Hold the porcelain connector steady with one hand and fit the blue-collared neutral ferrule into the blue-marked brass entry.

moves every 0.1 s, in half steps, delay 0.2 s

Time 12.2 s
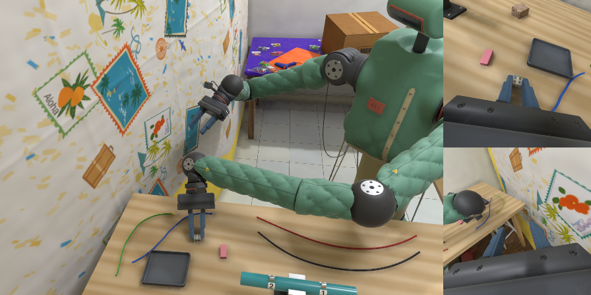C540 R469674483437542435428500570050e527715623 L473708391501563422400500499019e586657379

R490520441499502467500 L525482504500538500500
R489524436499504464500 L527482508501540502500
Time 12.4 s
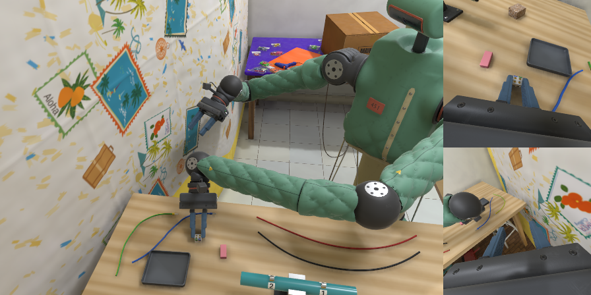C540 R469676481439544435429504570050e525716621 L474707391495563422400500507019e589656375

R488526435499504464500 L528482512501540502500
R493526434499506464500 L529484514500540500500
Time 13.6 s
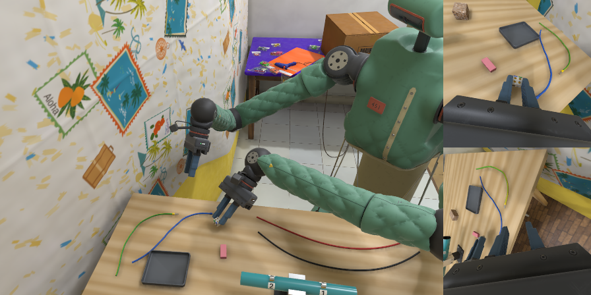C540 R465692441474581447462542583036e506723566 L489701402438563453439500580019e617646347

R523512449523518477500e460438450 L518508536500540500500
R526510454524518478500e463434448 L512512538500540500500
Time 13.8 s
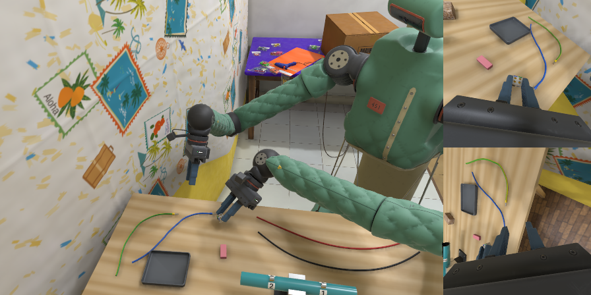C540 R467694434480586454471540587036e504721557 L491701406432563463452500588019e622646343

R530510459526516482500e471444442 L507520534500540500500
R531508461527516483500e475448437 L498518526501542502500
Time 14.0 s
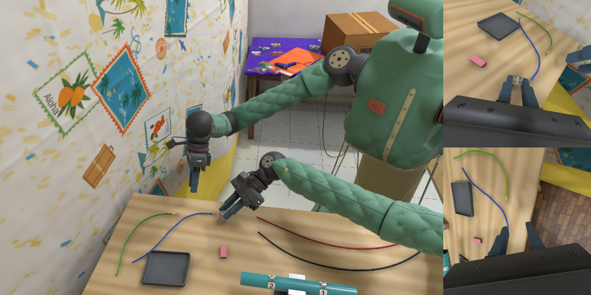C540 R469696429485591462480535592036e499715552 L493702409427563473465500594019e625646341

R534504461528518485500e478446435 L495516521501542502500
R537504466530518486500e482448437 L494512512502534499500
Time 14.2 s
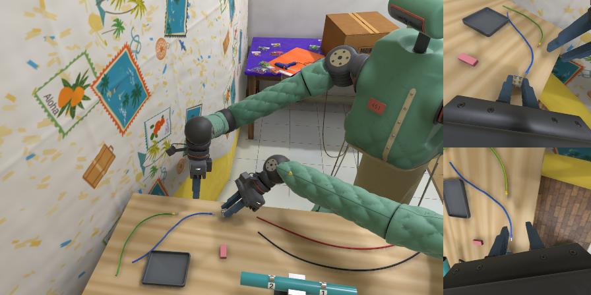C540 R471698425489595471488528595036e496709547 L493705413424563483478501598019e628647340

R536500472528516488500e486450439 L496506508500526500500
R529498482523512491500e491462450 L498502504500516500500
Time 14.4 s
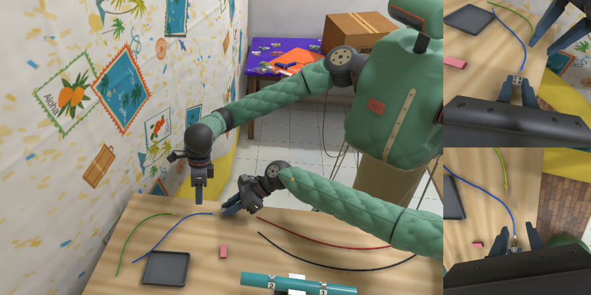C540 R474699421494598482496518598036e494703541 L493707415422563495493500600019e630647338

R521498488517508496500e497476461
R513498494509504499500e500490476
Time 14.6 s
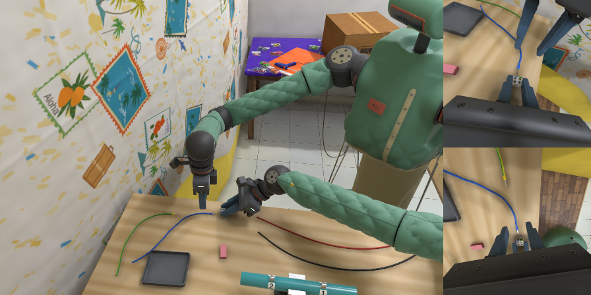C540 R478700417497600492502508600036e492697535 L492708416422563502503500600019e631646338

hold
hold
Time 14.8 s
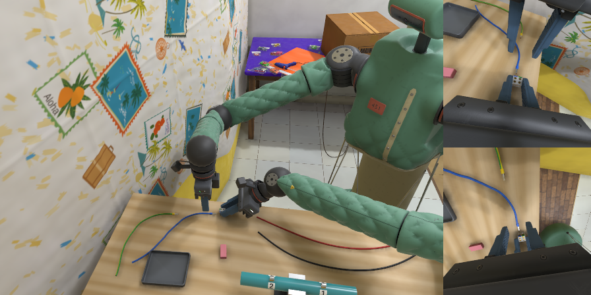C540 R480699416499600499506501600036e491694532 L492708416422563505506500600019e632645338

hold
R503512498499500498486e497494502
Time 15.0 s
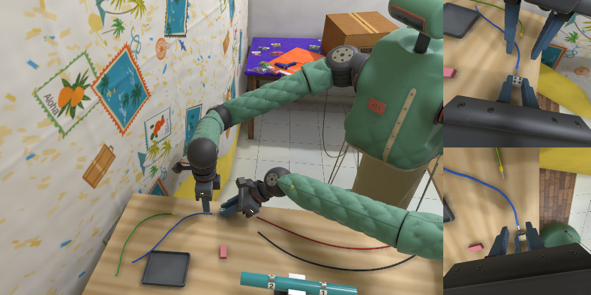C540 R480700416499600500506500600036e491694531 L492708416422563505506500600019e632645338

R503530498e492484513
R500540500e491480519
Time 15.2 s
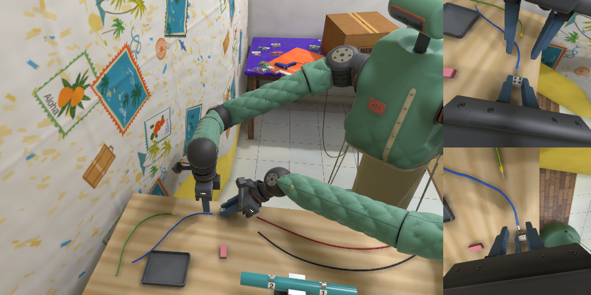C540 R480700416500600500506500600036e491694531 L492708416422563505506500600019e632645338

R501540502500498500500e492478516
R503530500e494484509
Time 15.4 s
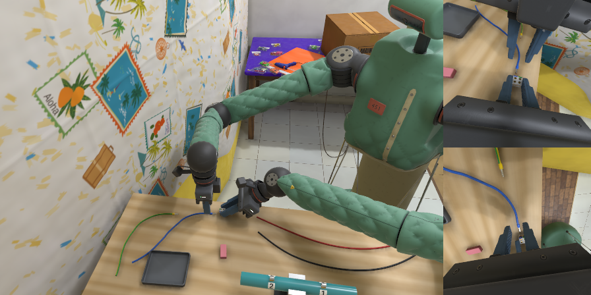C540 R480704415500600500506500600022e490692533 L492708416422563505506500600019e632645338

R503520500e496488505
R504508499499500498500e499496498
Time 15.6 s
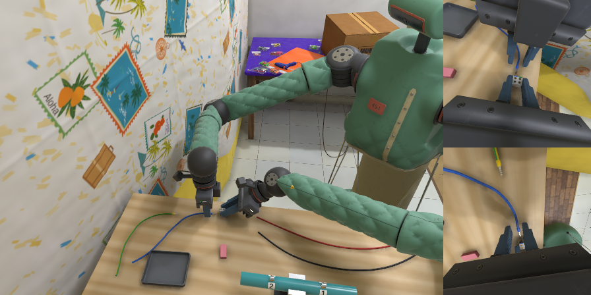C540 R480709416500600500505500600022e489690536 L492708416422563505506500600019e632645338

R503500500
hold
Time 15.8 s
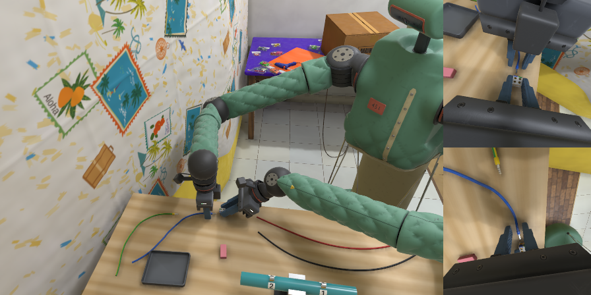C540 R480711416500600500505500600022e488688537 L492708416422563505506500600019e632645338

hold
R503498500500500500478
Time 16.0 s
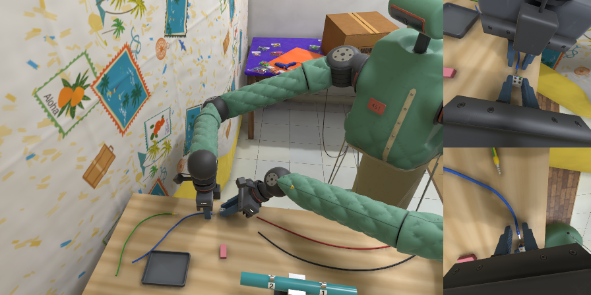C540 R481711416501600500505500600022e488687537 L492708416422563505506500600019e632645338

hold
hold
R502498499
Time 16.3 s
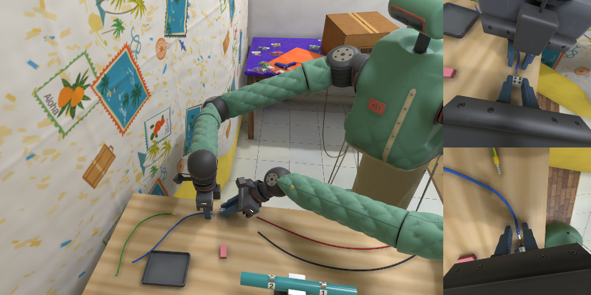C540 R481711416501600500505500600022e488687538 L492708416422563505506500600019e632645338

hold
R502496499e499494491
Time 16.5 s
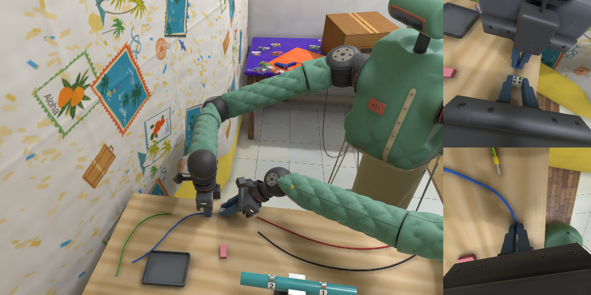C540 R480711416501600500505500600006e488687538 L492708416422563505506500600019e632645338

R503492498e497486492
Re497488492
hold
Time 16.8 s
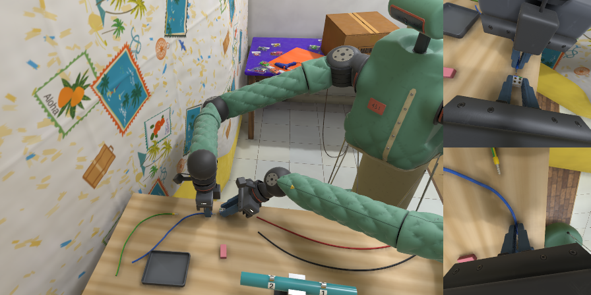C540 R480711416501600500505500600006e488687538 L492708416422563505506500600019e632645338

hold
hold
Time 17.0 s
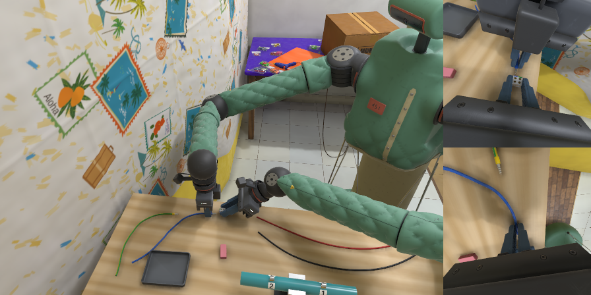C540 R481710415501600500505500600006e488685538 L492708416422563505506500600019e632645338

R506496501500500503500e500496493
R508496501e498490494
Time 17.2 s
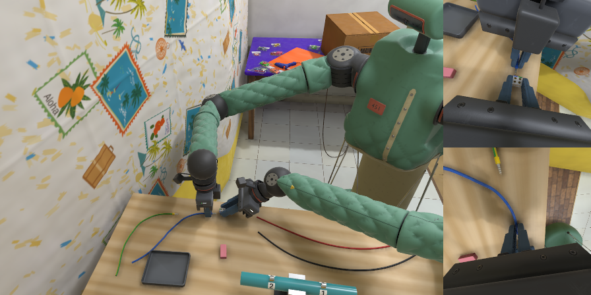C540 R481710415501600500505500600006e487685538 L492708416422563505506500600019e632645338

R512496499500502503500e497482495
R513496498e495478496
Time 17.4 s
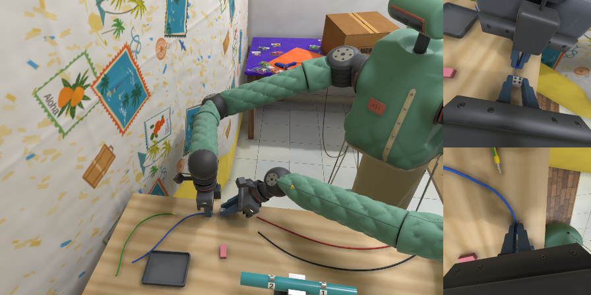C540 R481710415500600500505500600006e487684538 L492708416422563505506500600019e632645338

R514496500e495480493
R513496501e497484495
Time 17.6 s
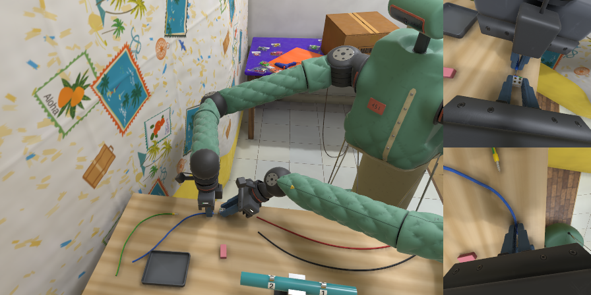C540 R482710415499600499506501600006e487682539 L492708416422563505506500600019e632645338

Re497484492
R507496500e497484492
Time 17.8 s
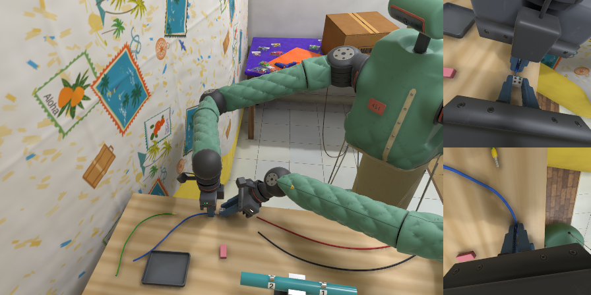C540 R483710415499600500506501600006e486680539 L492708416422563505506500600019e632645338

R507496500
hold
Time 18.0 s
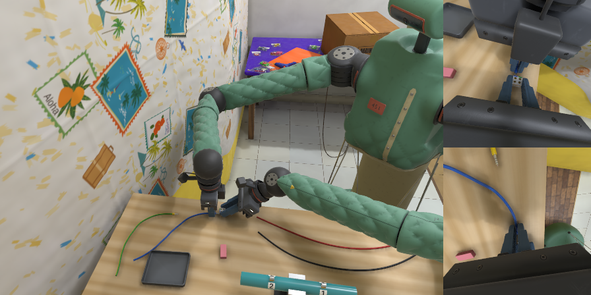C540 R484710415499600500506500600006e486677540 L492708416422563505506500600019e632645338

R506498501
hold
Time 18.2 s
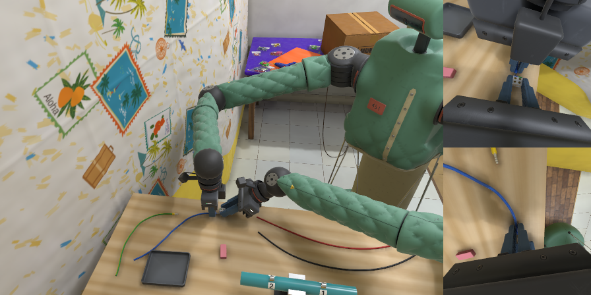C540 R484710415499600499506501600006e485676540 L492708416422563505506500600019e632645338

hold
R503498500
R498498501
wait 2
